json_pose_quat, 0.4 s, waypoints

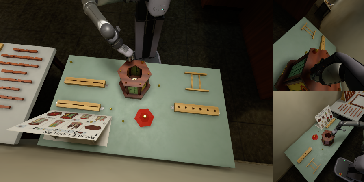R 452 -256 237, 0 0 -100, 57 82 0, 1, tips 13 31 105, 21 43 106, 6 47 107, -9 33 55. Base. Camera 902 -283 865, -35 6 -93, 15 99 1
{"arm": {"position": [0.452, -0.256, 0.237], "rotation": [0.002, -0.298, -0.955, -0.001], "gripper": 0.001, "thumb": [0.013, 0.031, 0.105], "index": [0.021, 0.043, 0.106], "middle": [0.006, 0.047, 0.107], "ring": [-0.009, 0.033, 0.055]}, "base": [0.000, 0.000, 0.000]}

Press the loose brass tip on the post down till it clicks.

{"arm": {"position": [0.451, -0.255, 0.219], "gripper": 0.000, "thumb": [0.014, 0.041, 0.102], "index": [0.019, 0.039, 0.103], "middle": [0.004, 0.041, 0.104], "ring": [-0.009, 0.034, 0.054]}}
